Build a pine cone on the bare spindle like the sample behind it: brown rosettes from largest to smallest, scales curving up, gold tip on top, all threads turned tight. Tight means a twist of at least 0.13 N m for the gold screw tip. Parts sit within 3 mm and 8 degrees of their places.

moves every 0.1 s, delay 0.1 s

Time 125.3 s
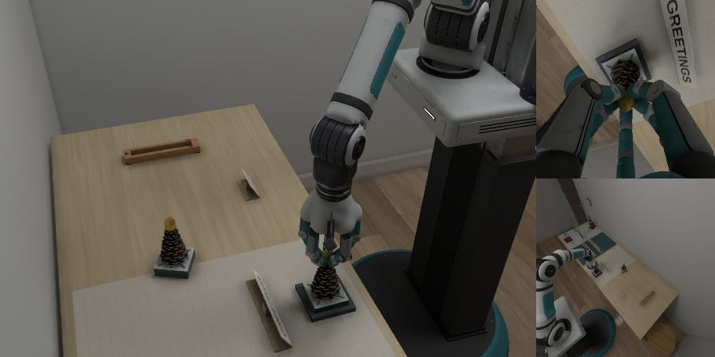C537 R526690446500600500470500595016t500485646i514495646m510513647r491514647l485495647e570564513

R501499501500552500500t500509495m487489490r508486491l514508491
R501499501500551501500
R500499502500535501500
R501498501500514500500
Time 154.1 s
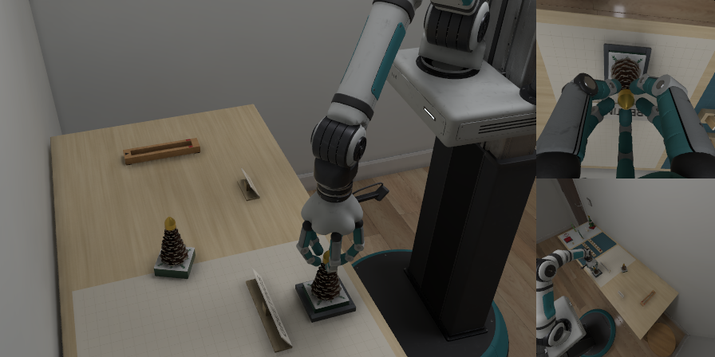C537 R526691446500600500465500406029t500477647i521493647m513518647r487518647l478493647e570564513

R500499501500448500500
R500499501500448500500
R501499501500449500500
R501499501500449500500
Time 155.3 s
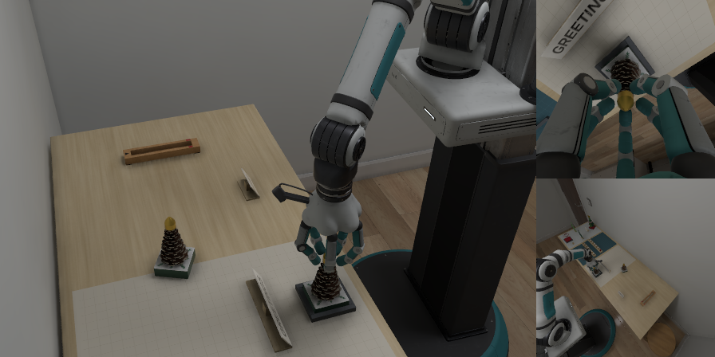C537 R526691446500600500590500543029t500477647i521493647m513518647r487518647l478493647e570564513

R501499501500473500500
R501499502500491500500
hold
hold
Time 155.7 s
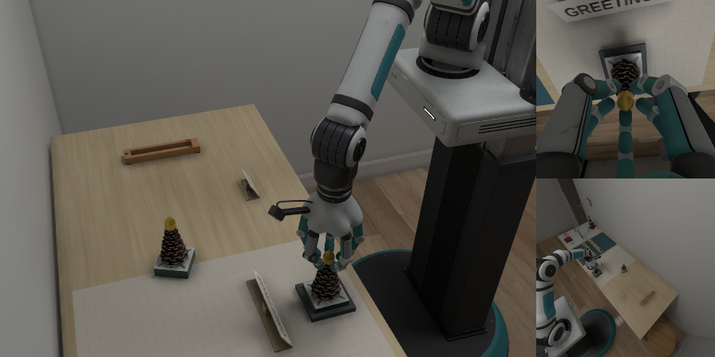C537 R526691446500600501571500571029t500477647i521493647m513518647r487518647l478493647e570564513

R501498501499502500500t500503499i498500500m499498500r501499500l503501499
R501498501499503500500t500506499i495501500m497496500r503496500l506502499
R501499501500504500500t500506500
R501499501500507500500t500504500i495502500m497496500r503496500l505502500
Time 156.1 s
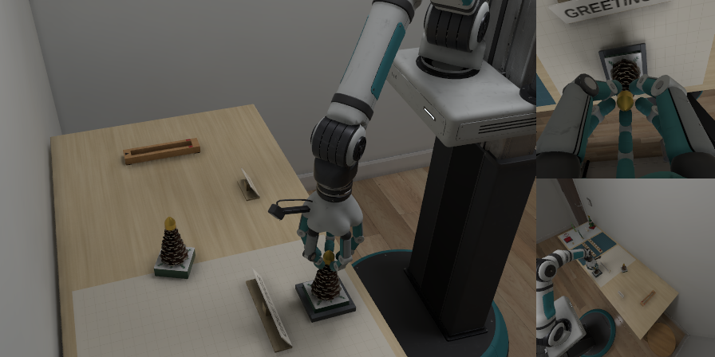C537 R526691446500600500573500568023t500481646i519494647m511516647r488516647l481494646e570564513

R500499501500512500500t500504500i495502500m497496500r503496500l500500501
R500499502500518500500t500505500i495502500m497496500r500499500l499500500
R501499502500529500500t500503498i495502497m497496497r503495497l506501497
R501500501500540500500t500507495i490504493m493491493r507489492l514503492
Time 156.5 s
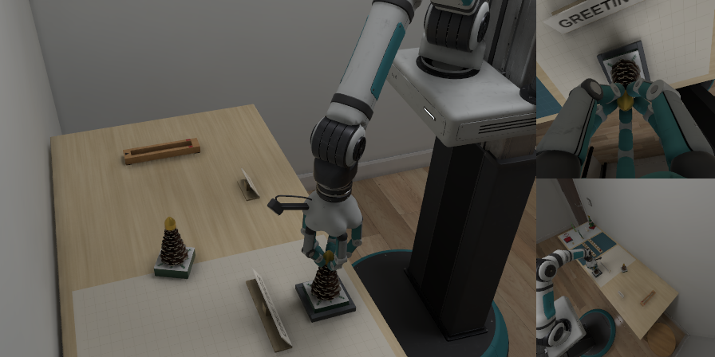C537 R526691446500600500587500550018t500484648i515494648m510513648r489515648l482495647e570564513

R501500501500547500500t500509494i489505492m491490491r508487491l516504491
R501499501500551500500t500509495i491506494m489493493r505487493l513503493
R501498501500553500500i493508495m487495494r502486494l514500494
R500498501500549500500t500509495i492511494m485496493r500483492l516497492
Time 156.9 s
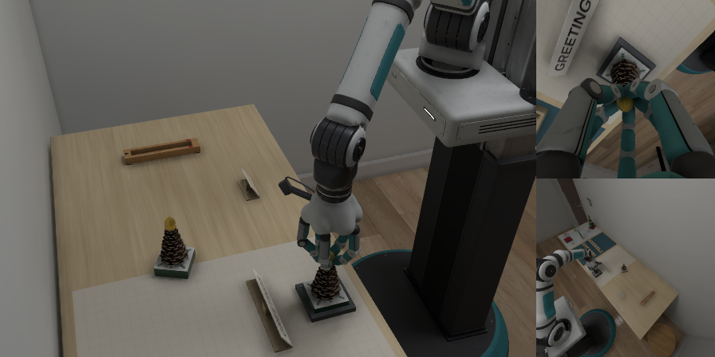C537 R526691446500600500598500480016t500485646i511491645m513509645r496517645l483500645e570564513

R500498501500531500500t500510494i492514493m483495492r498480491l519493491
Rt500512493i491516492m480495491r497477490l521489490
Rm481498493r496477491l522487490
Ri490513492m482500494r496478491l522486490
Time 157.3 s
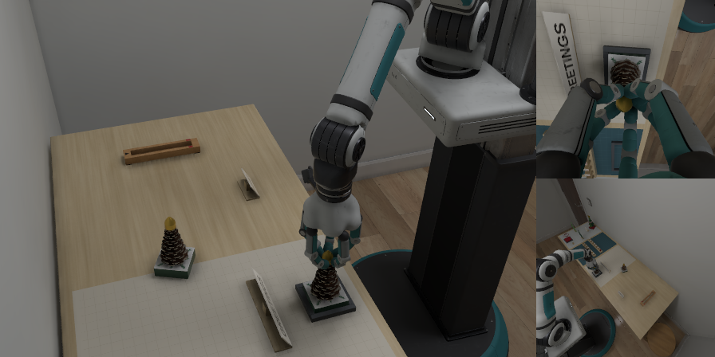C537 R526691446500600500584500446014t500484646i512493645m512506644r497516645l482502646e570564513

R501498501500502500500i491514492m481501493
R501498501500507500500
R500498501500514500500
R500498501500527500500
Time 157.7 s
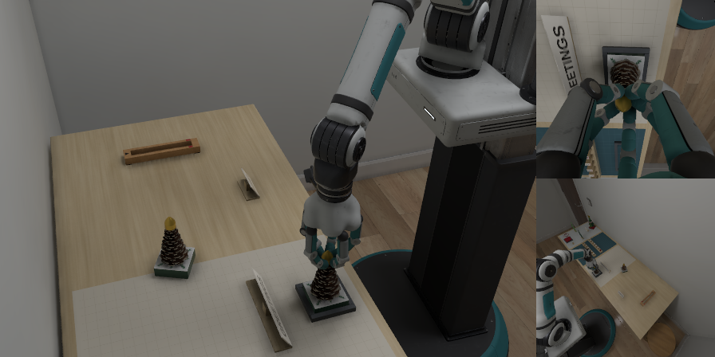C537 R526691446500600500578500438014t500484646i512495645m512506644r496515645l482502646e570564513

R500498501500540500500
R501498500500545500500t501512493r497478490l524491488
R501499500500543500500t501512493i486505491m483502495r496478491l524494487
R500499502500527500500t501514492i488501493m486500495r493481493
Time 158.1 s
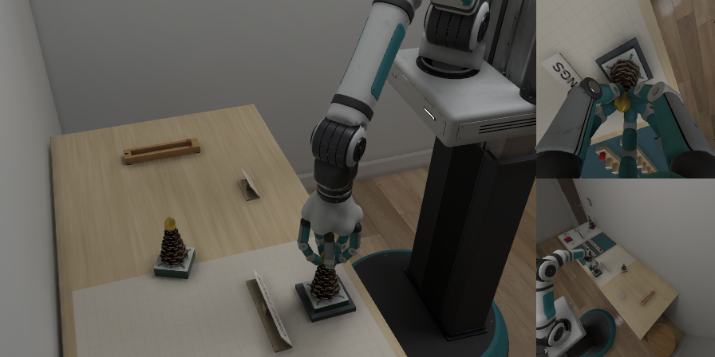C537 R526691446500600500529500404012t500484646i512499644m507509644r498513644l479497648e570564513

R500499503500510500500t501515491i489500494m488500496r493483494
hold
Rt501515491i490504494m492490492r492484495l525502486
R501499502500502500500
R500499502500507500500t501514492i489504493l525503486
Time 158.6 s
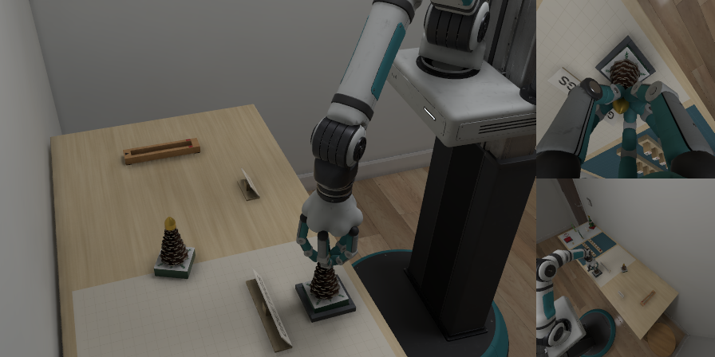C537 R526691446500600500521500402011t500485646i510496644m508508644r498514644l480492648e570564513

R500499502500512500500
R501499502500514500500
R501499502500513500500
R501499501500509500500t501513493r491484496
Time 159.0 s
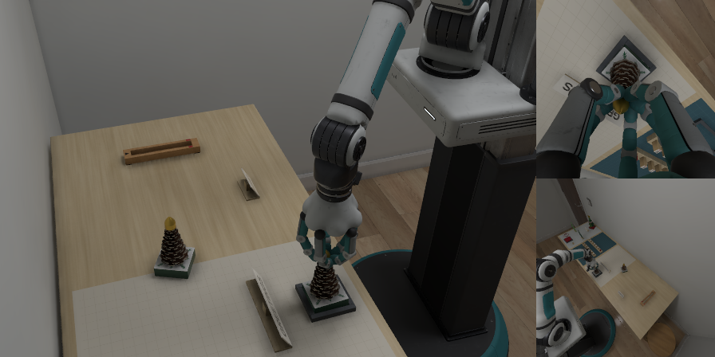C537 R526691446500600500505500400011t500485645i510495644m508507643r499514644l479494648e570564513

hold
Rt501512493l527500485
Rt501513493r490485496
Rt501510495i492504495m493494495r496490497l521500490
R500499502500502500500t500503498i497502498m497498498r498497499l507500497
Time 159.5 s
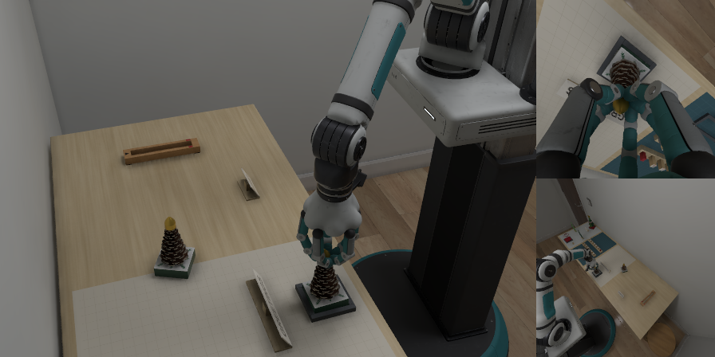C537 R526691446500600500500500400011t500485646i510495644m509506643r500514644l479494648e570564513

Rt500499500i501500500m500501500r499500500l499500500
R501500501500502500500r499500500
R501500501500503500500t500499500m500501500r498500500l500499500
R500499501i501500500r498500500l500499500
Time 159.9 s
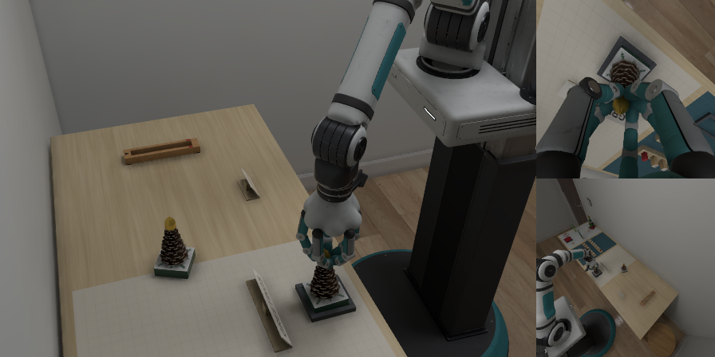C537 R526691446500600500497500400015t500483646i511494644m510508644r500516644l477495648e570564513

R500499502500501500500t500497500i503500500m501502500r497501500l498498500
R501498502500501500500t500492500i508499501m503507501r493504501l495496499
R501496501t500489500i513498502m506512502r490508502l493496499
R501490501t500488500i515497502m507515502r486509502l492496499
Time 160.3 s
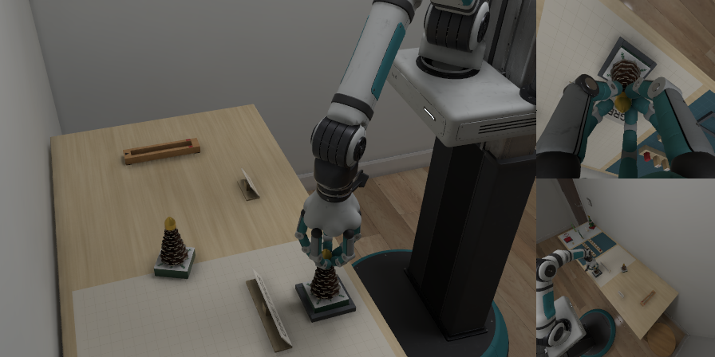C537 R526691446500600500496500400027t500476646i518493645m513514645r493520645l473492647e570564513

R501483502t500489500i515496501m508516501r487509501l491497499
R502474504t500490501i513496501m507512501r489508501l492497500
R504467507l495498500
R507464510t500497500r496503500l498499500
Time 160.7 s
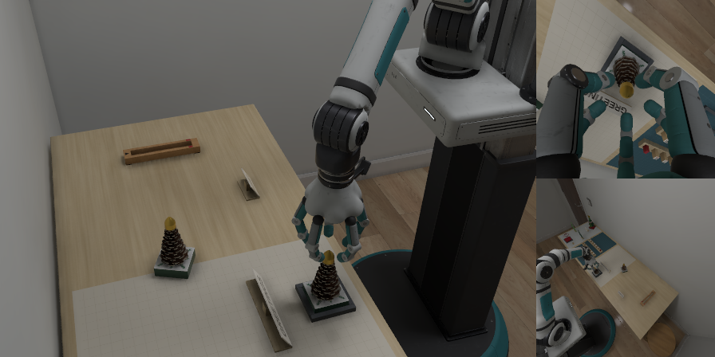C537 R527680447500600500496500400057t500463647i534489646m521529646r480529647l464488647e573559518

R509466514
R512470518i501500500
R514474521
R513480520
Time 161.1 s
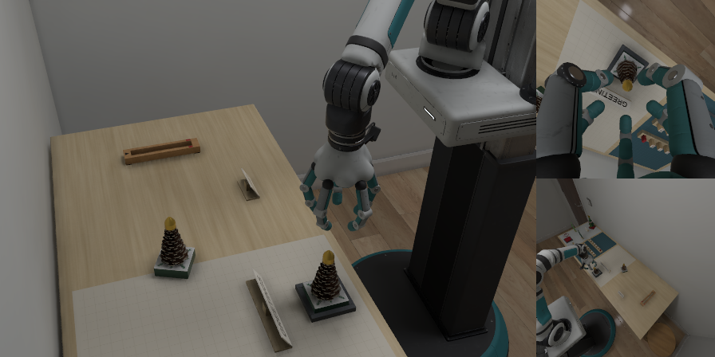C537 R531667455500600500496500400059t500462647i536488647m522530647r478530646l464488647e579550527

R511486516
R506493509
R502497503
hold
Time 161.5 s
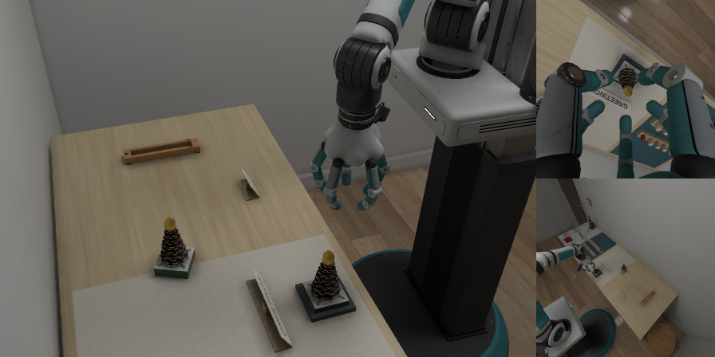C537 R534664459500600500496500400059t500462646i536488647m522530647r478530646l464488647e582548532

hold
hold
hold
hold
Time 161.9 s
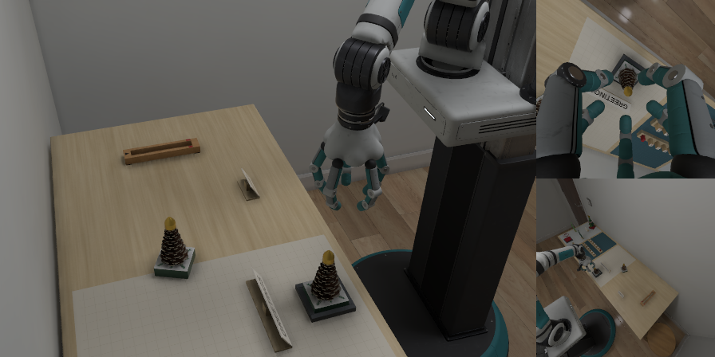C537 R534664459500600500496500400059t500462647i536488647m522530647r478530646l464488647e582548532

hold
hold
hold
hold
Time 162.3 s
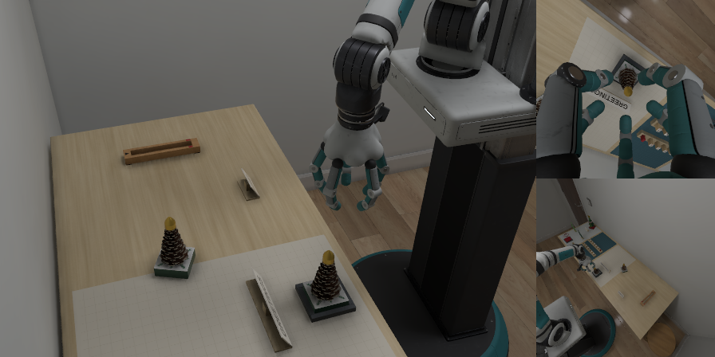C537 R534664459500600500496500400059t500462647i536488647m522530647r478530646l464488647e582548532

done
